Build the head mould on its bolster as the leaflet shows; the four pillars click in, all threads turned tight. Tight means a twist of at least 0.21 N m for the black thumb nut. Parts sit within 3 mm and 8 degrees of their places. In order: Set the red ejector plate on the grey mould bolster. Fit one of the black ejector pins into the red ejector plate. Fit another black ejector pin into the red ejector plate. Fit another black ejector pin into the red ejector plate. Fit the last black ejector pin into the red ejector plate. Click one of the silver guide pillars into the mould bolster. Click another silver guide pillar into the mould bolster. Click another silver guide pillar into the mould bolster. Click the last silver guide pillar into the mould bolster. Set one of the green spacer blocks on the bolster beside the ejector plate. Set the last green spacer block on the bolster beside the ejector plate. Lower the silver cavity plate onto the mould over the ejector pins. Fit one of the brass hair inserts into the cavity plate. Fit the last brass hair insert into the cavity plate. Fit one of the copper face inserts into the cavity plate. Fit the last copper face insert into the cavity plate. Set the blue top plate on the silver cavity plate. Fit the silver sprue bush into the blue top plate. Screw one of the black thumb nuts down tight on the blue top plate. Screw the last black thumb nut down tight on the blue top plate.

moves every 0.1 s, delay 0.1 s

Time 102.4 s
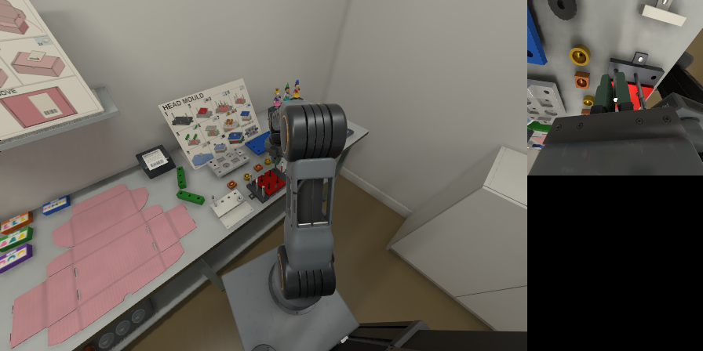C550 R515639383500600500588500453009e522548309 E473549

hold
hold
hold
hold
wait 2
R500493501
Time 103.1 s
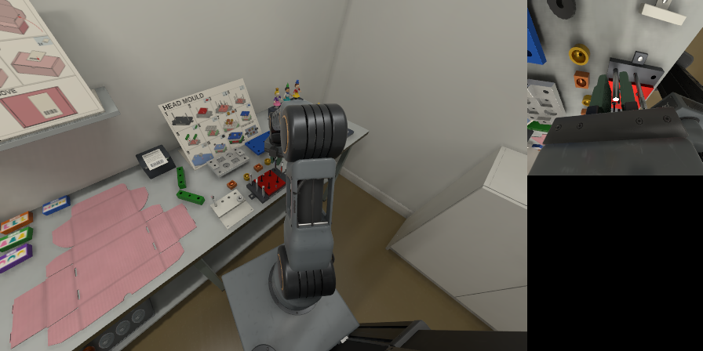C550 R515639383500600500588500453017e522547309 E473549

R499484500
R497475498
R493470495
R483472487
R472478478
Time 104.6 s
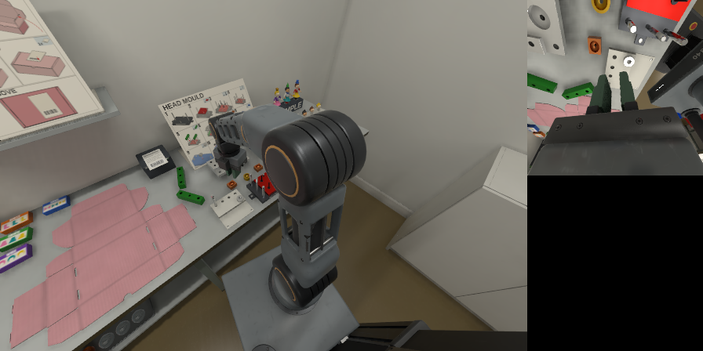C550 R472623349500600500588500453017e515539284 E473549

R466510474
R474515481
R485516489
R494513495
R499507499
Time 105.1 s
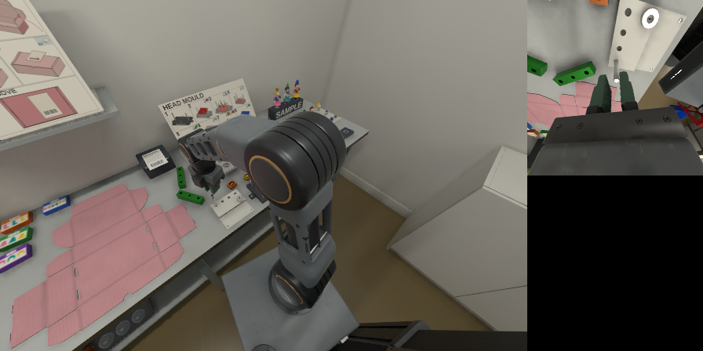C550 R456628337500600500588500453017e511540284 E473549

hold
hold
hold
hold
R500505499
R500510499
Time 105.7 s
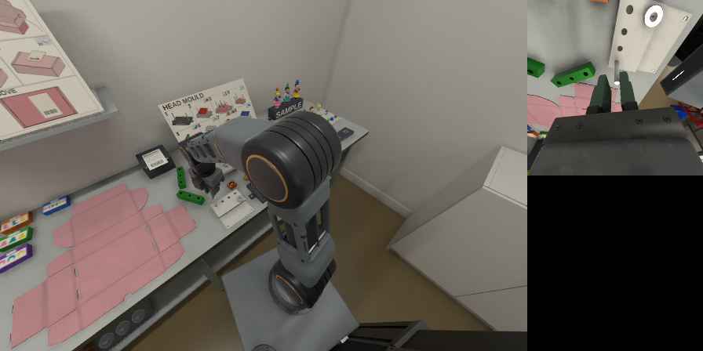C550 R456630337500600500588500453017e510540285 E473549

R500516499
R500518500
R500515500
R500509500
R501504500
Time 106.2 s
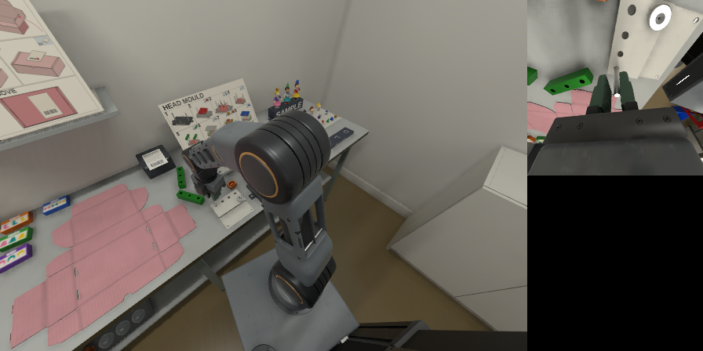C550 R456638336500600500588500453017e507541287 E473549

hold
R500500500
R500500500500500500483
hold
R500500500
hold
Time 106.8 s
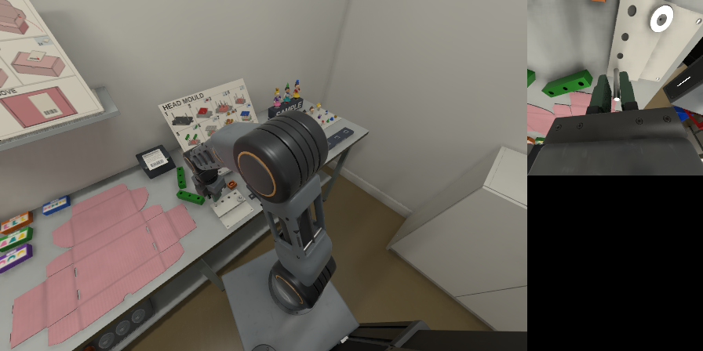C550 R456639336500600500588500453017e507541288 E473549

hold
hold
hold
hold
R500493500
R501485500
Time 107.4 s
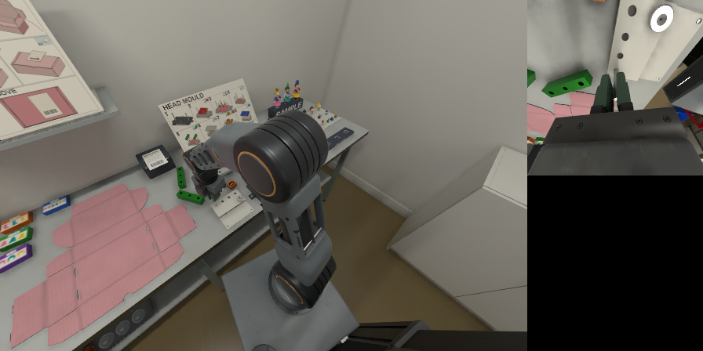C550 R456639336500600500588500453009e507541288 E473549

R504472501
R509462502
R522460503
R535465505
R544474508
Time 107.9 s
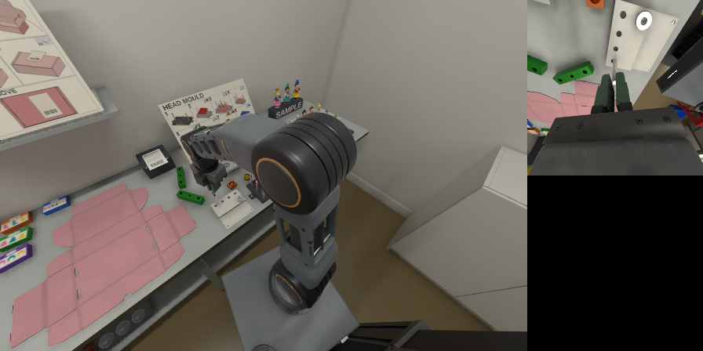C550 R460623337500600500588500453003e515539281 E473549

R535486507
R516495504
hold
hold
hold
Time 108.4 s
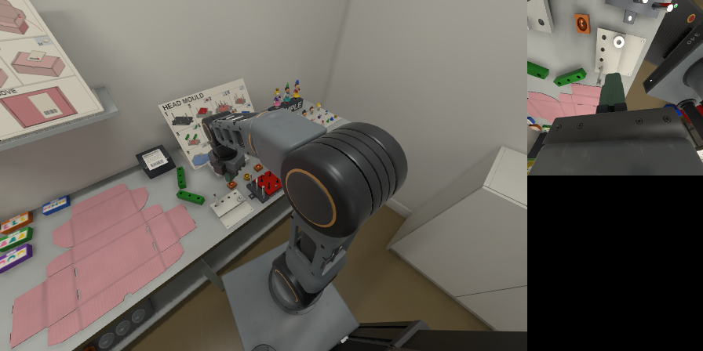C550 R474616340500600500588500453000e521538275 E473549

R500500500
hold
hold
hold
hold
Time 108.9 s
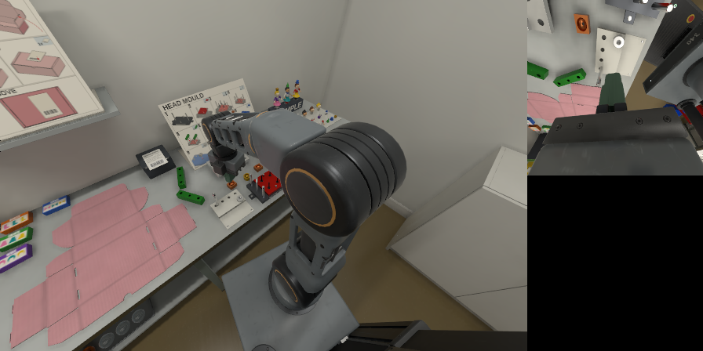C550 R474616340500600500588500453000e521538275 E473549

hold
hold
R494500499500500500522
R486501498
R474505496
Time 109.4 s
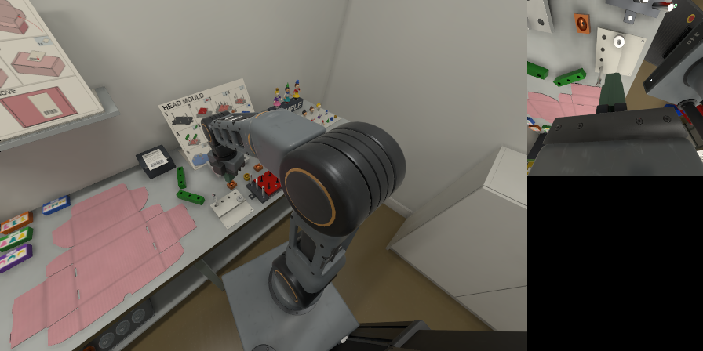C550 R473616340500600500588500453000e521538276 E473549

R466511494
R468519495
R477523497
R488521498
R496515499
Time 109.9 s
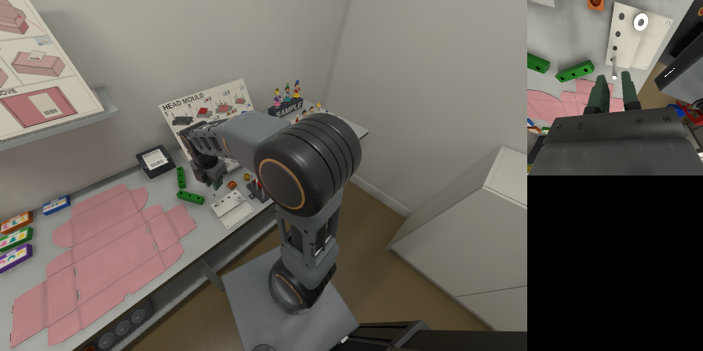C550 R458623337500600500588499453022e513539282 E473549

R500507500
hold
hold
hold
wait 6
R501505499499500500500
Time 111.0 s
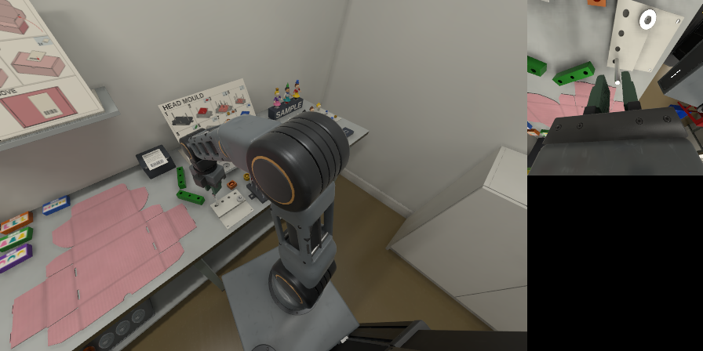C550 R457627337500600500588500453022e511540284 E473549

R501510499
R501516500
R501519500
R500516500
R500510500
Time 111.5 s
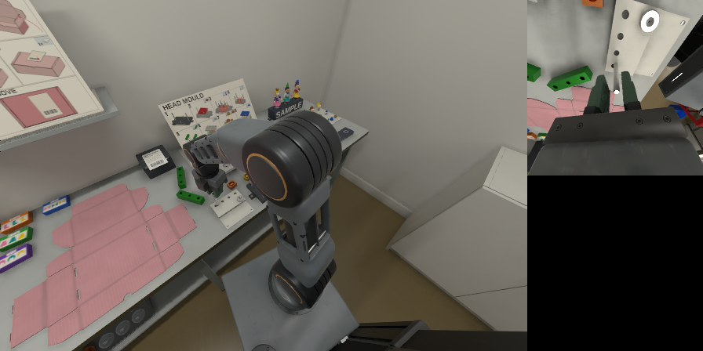C550 R458634337500600499588499453022e510540286 E473549

R500505499
hold
hold
R500499500500500500478
hold
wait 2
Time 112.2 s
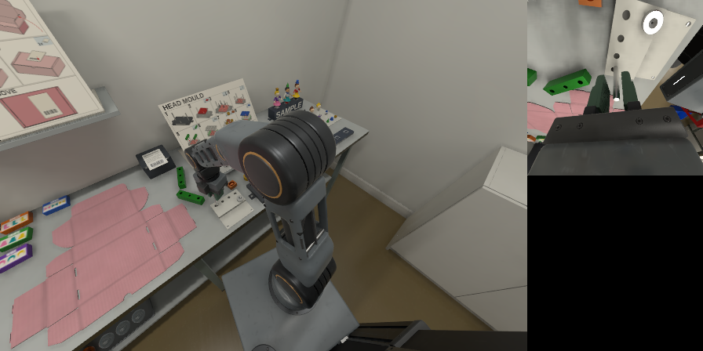C550 R458636337500600499588499453022e509541287 E473549

hold
hold
hold
hold
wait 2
R500494500
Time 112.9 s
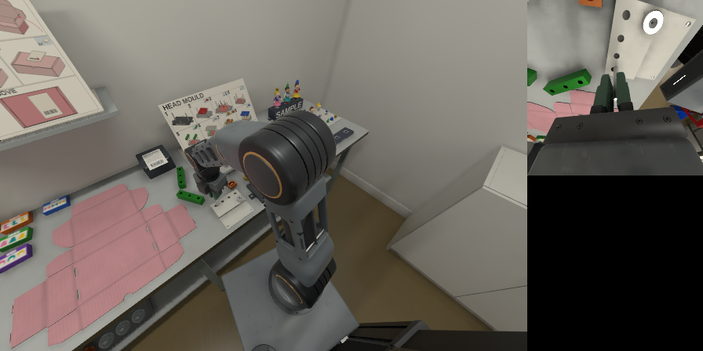C550 R458636337500600499588499453009e509541287 E473549

R501485501
R505472503
R511463505
R523462509
R534466514
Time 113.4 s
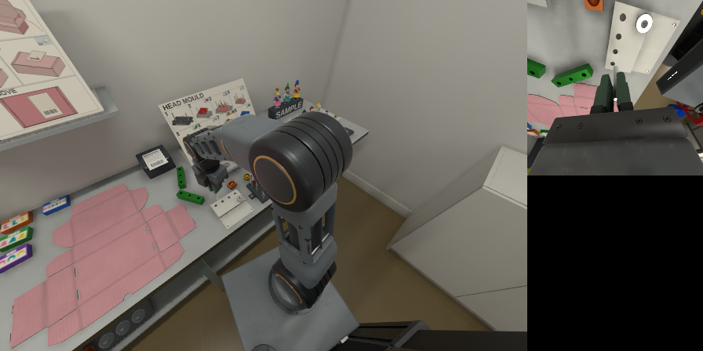C550 R460625338500600499588500453009e513539283 E473549

R542474519
R546481521
R548488521
R549492521
R550496522
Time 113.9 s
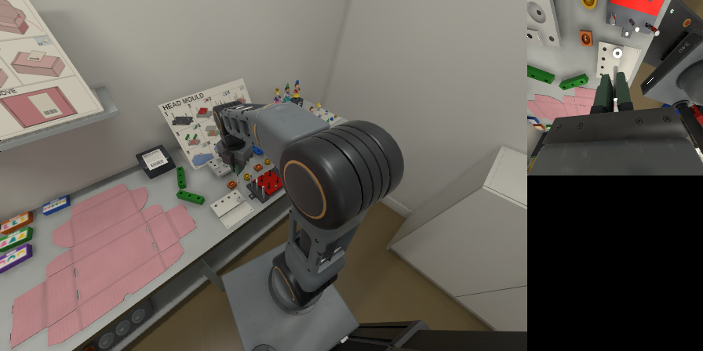C550 R482612347499600499588500453009e521538276 E473549

R550499522
R550502522
R550505522
R549510522
R547516521
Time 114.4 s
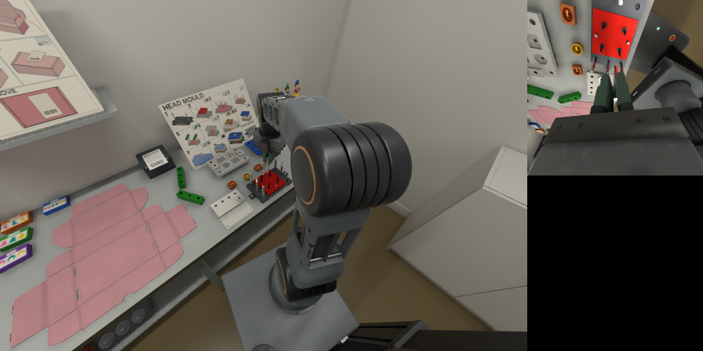C550 R509612359499600499588500453009e523538279 E473549

R540526518
R532534514
R519537509
R508536504
R502528501
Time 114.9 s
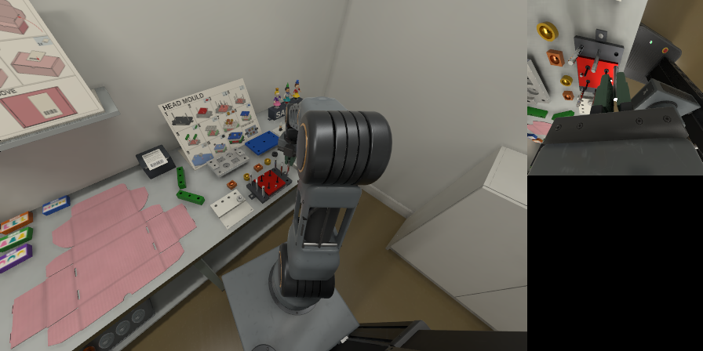C550 R528625367499600499588500453009e525540290 E473549

R500516500
R500507499
hold
hold
hold
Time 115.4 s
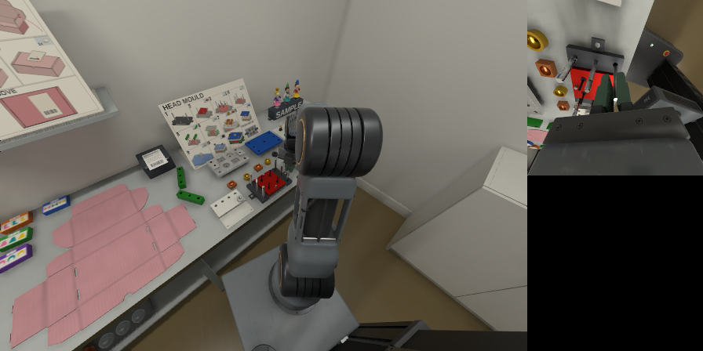C550 R528634367500600499588500453009e526541294 E473549

hold
R499501501
R499503501
R499504501
R500505500
R500505500
R500505500
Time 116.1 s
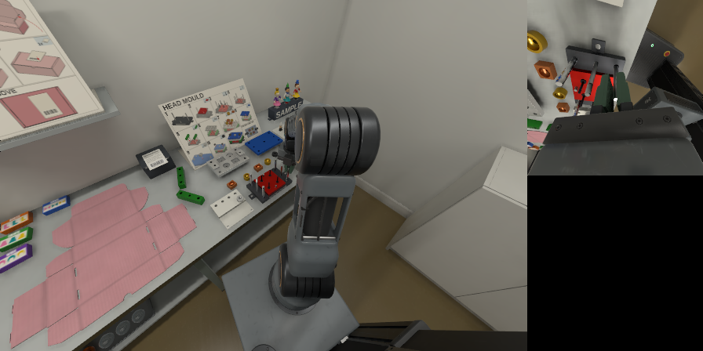C550 R528636368500600499588500453009e526542295 E473549

R500506500
R500506500
R500505500
R500505500
R500506500
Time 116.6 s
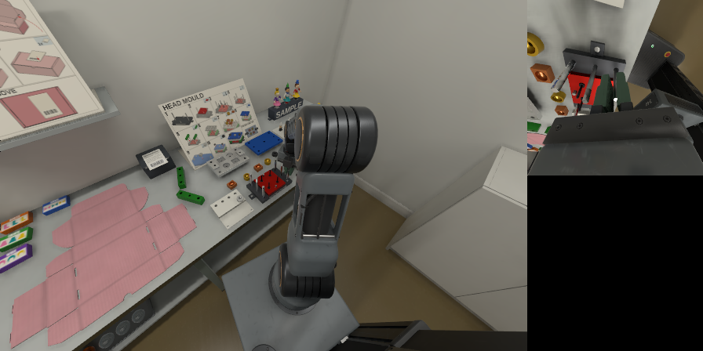C550 R528638368500600499588500453009e526542297 E473549

hold
hold
R499502500
R499499500
R499498500
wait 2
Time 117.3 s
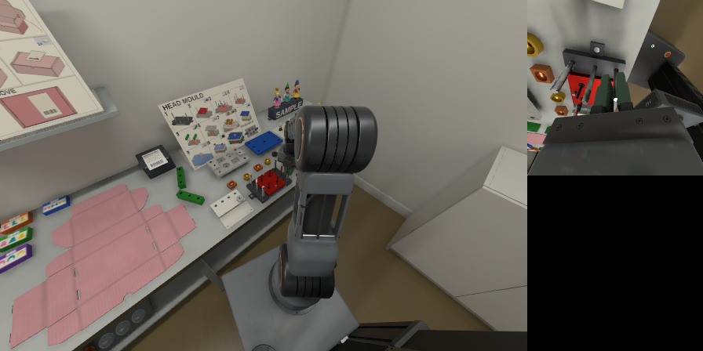C550 R528639368499600499588500453009e526542297 E473549

hold
hold
R500500500
hold
hold
hold
R500500500500500500510
R500500500500500500508
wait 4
